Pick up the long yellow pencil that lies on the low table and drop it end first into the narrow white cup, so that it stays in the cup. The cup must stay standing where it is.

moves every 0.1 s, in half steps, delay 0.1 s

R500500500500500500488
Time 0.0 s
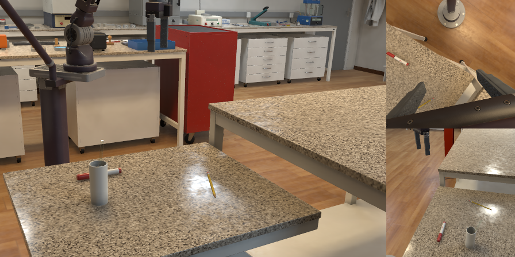C518 R472552623500600500528500596110e424471660

R507510492498504499500
R515526479495510496476
R527548463492516491500
R537564448488522487478
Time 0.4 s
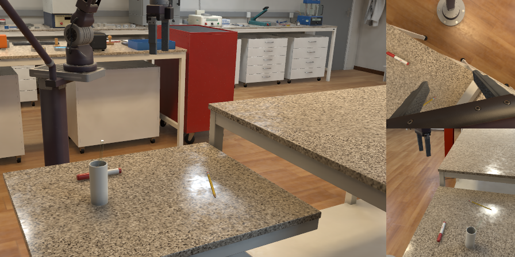C518 R474555620502600498532501595087e426472660

R545576436487526484500
R549580431486530483488
R550584430484530481500
R550584430482530482488
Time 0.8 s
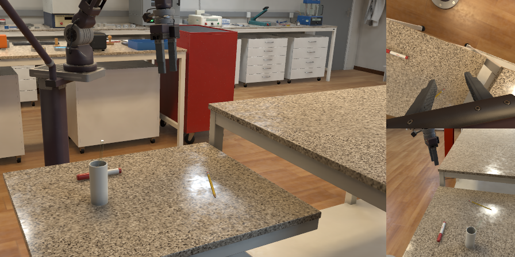C518 R483571607510599489549505587061e434477655

R551584428482530482500
R551582428483532483487
R550582427484532481500
R548582428483530480493
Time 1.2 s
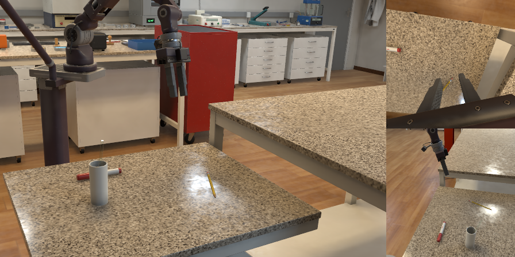C518 R492588593517595476567507574036e446488650

R548582428482530482500
R548582428482530482500
R548582428483530483500
R547582427484530481500
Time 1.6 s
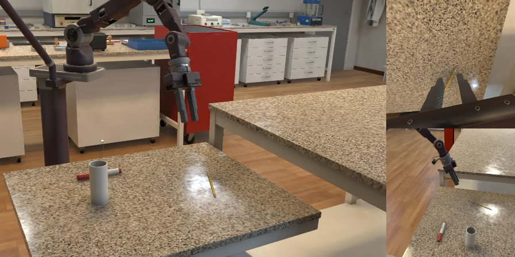C518 R502604579521590461582505557029e459505647

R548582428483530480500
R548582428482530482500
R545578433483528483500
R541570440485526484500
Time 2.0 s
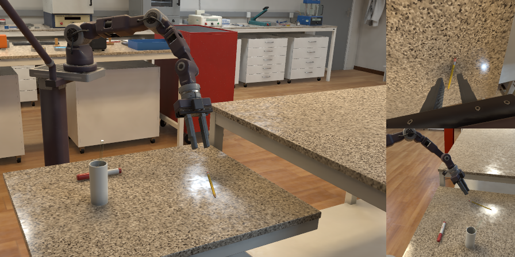C518 R511621564521583448592501538029e469530646

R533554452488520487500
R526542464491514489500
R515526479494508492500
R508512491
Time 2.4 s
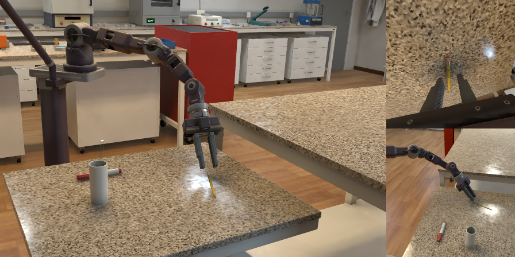C518 R516630556520578440596496527029e468555642

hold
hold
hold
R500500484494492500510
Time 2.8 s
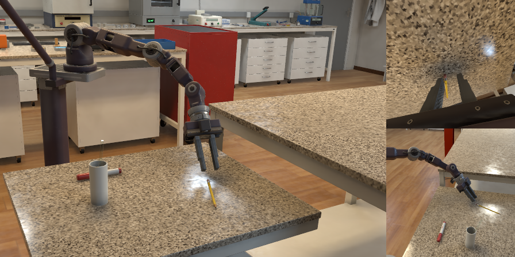C518 R517632555520576439597495525029e468559641

R499502467487482500500
R498502451481474497500
R500500448479470497500
R499500452480474499500
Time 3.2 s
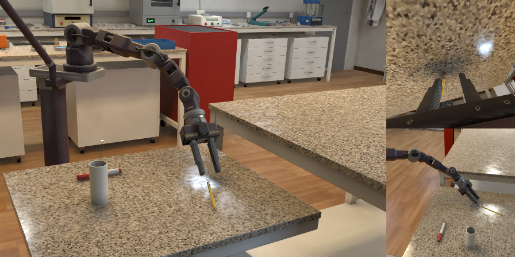C518 R517632548529571435592497538039e466560639

R501500462484478497500
R501500477491486498500
hold
hold
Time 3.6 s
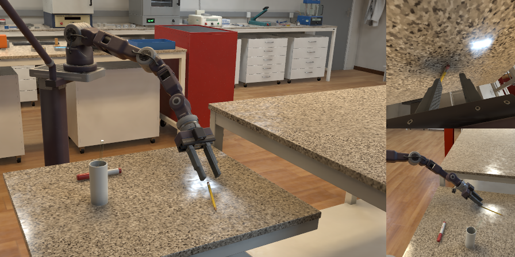C518 R517632542538565434587500550039e463563634

hold
R499504489494498498500
R499510480490496494500
R497516479490496494500
R500520487493496496500
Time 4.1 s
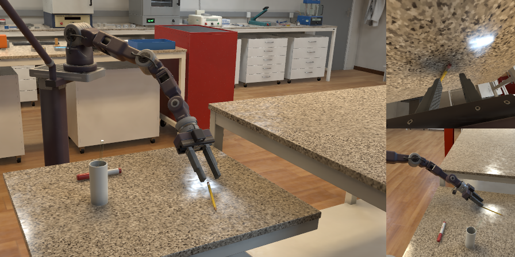C518 R517633540540562432586500551039e462566634

R501520493
R500516497
R498510499
hold
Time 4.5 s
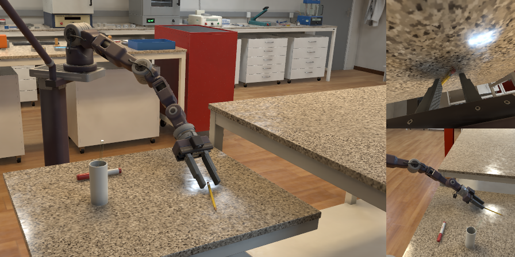C518 R517637538542559431585500552039e459573633

hold
R502500501500500500461
hold
R500500500
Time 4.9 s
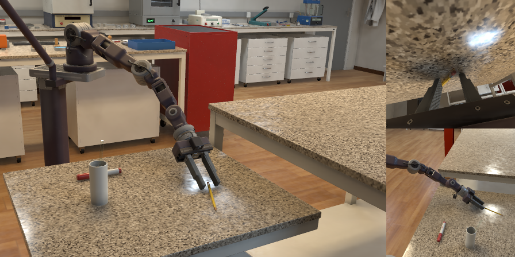C518 R517637538542559431585500552039e458574632

hold
hold
hold
hold
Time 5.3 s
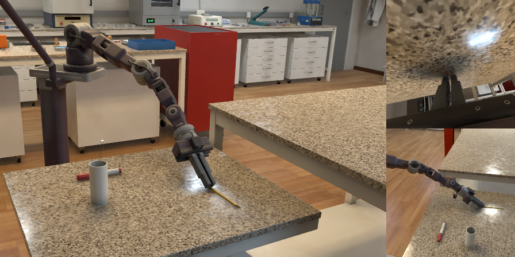C518 R517637538542559431585500552006e458574632

hold
R491490498499494504500
R483480496498488511500
R475466495499482520500
R471460494498478527500
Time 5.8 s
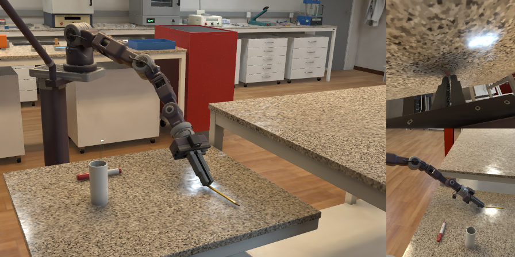C518 R515634537543560433582505557006e460568632

R468456494496474529500
R466454494497472531500
R463452494497472531500
R461450493497472531500
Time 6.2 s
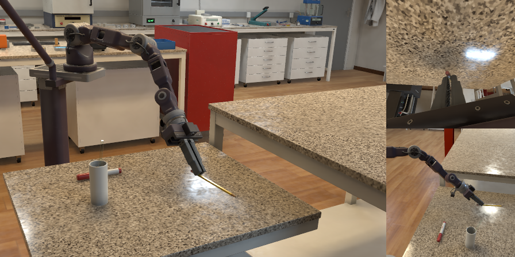C518 R508625536542567438568522570005e459550626

R462452491498472530500
R461454490498472530500
R458454490497472531500
R460454492497472531500
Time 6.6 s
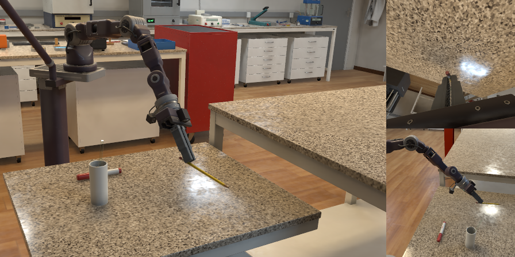C518 R501616535539574445547536581005e452534619

R460454492497472531500
R459454489497472531500
R459454489495472530500
R461454490495472530500
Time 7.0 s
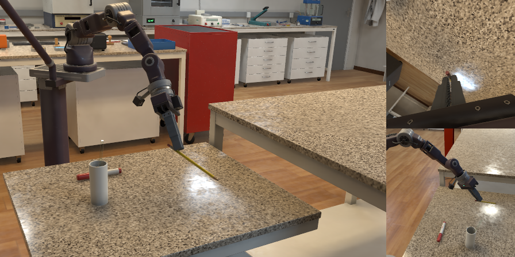C518 R493607533532580449521546586005e441524612

R461458490495474530500
R459460489497474531500
R459460489497472531500
R459460489497472531500
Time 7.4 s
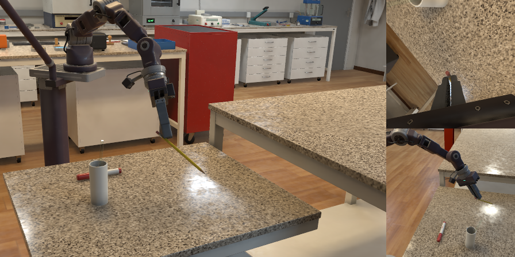C518 R485598531524584452494550586005e432519609

R459460489497472531500
R461462490497472531500
R459464489495472530500
R461466487495472530500
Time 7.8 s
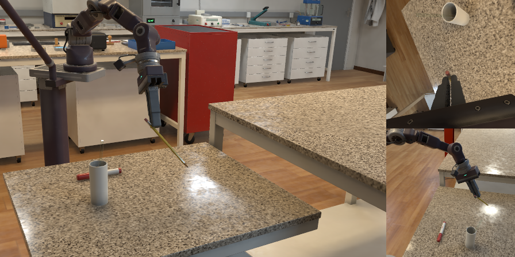C518 R477590529515588454466548581005e428517607

R459464486495474530500
R459466486497474531500
R459468486497472531500
R459472483495472530500
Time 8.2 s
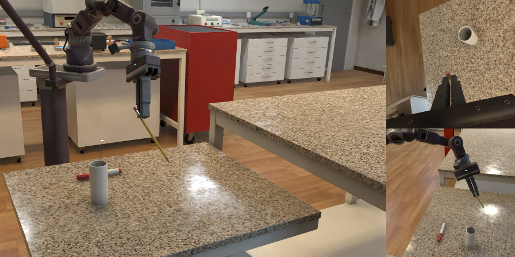C518 R469583526505588454442541571005e427516607

R458472482495472530500
R458474482495472530500
R456478483495472530500
R455480482494474532500
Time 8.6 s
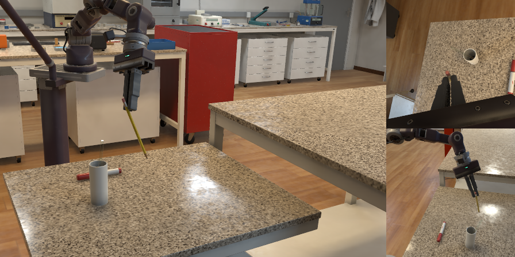C518 R460578523496587451422528556005e426515607

R454484479495474533500
R453486478497474531500
R456490481496474526500
R460492482496478523500
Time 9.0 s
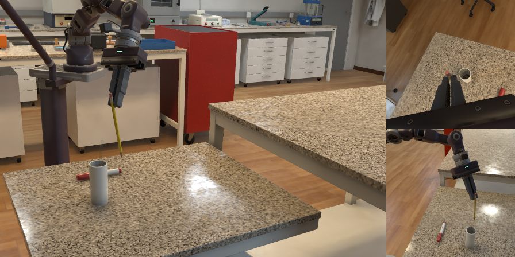C518 R451575519487584447409511539005e424514606

R471496485497484519500
R478498489498488514500
R488500495
hold
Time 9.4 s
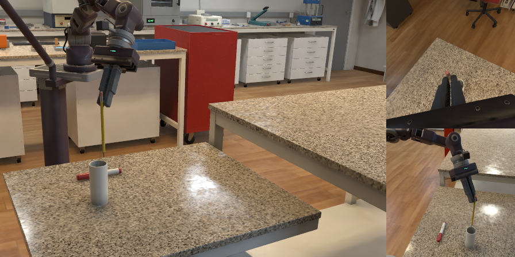C518 R445574516484581444404500528005e421513606

hold
hold
R501516498
R501532498
R501554498
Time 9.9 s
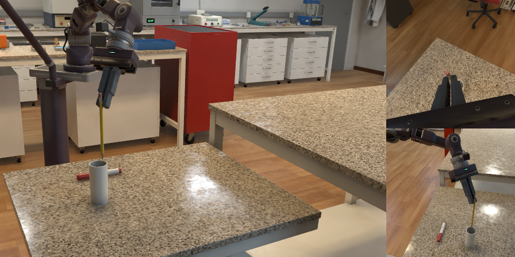C518 R445576516484581444404500528005e421513606

R502568501e496522489
R502576501e498528487
R500578500e500532487
R500572500e503532490
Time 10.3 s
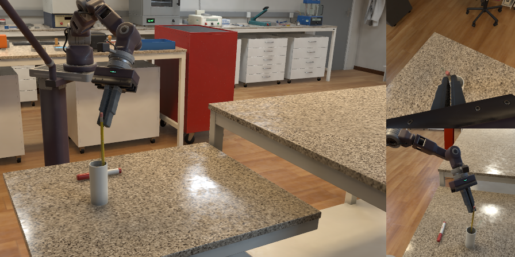C518 R445589516484581444404500528005e421517604

R500562500e505530491
R502548501e504524493
R500532500
R500516500
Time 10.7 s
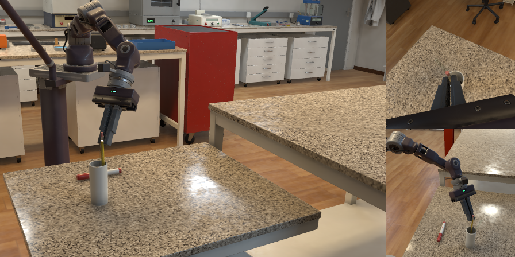C518 R445601516484581444404500528005e422523602

hold
hold
hold
R500500500499500502520
hold
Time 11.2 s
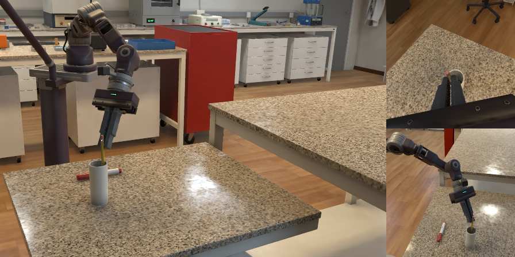C518 R445602516484581444404500528005e422525601

hold
hold
hold
hold
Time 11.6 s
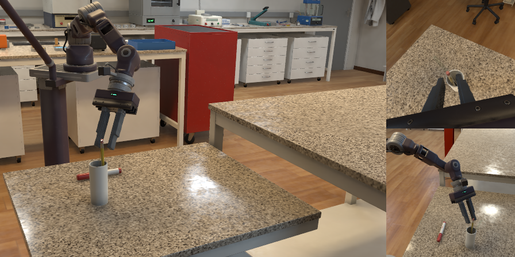C518 R445602516483581443404500528025e422525602

R502492504
R504476511
R506454524500500500540
R510434538501500498540
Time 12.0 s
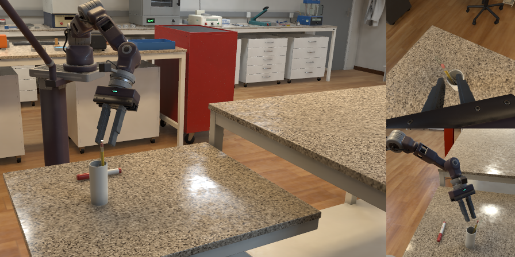C518 R446599517483581443404500528025e422522602

R513418546501500498540
R515412547500500500540
R513420543502500501540
R508436536502500501531
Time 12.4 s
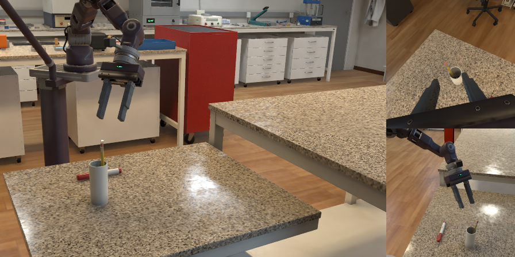C518 R448583526484580443404501528059e421508608

R506460524
R504480511
hold
hold
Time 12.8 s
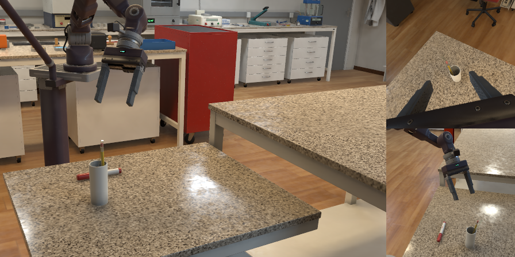C518 R449576530484581443404500528080e420501613

hold
hold
hold
hold
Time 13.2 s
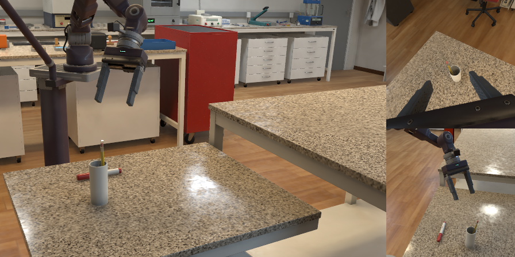C518 R449576530484581443404500528080e420501613

hold
hold
hold
hold
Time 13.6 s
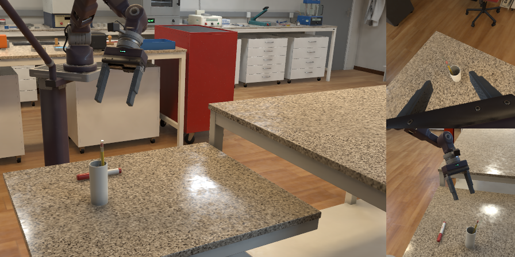C518 R449576530484581443404500528080e420501613

done
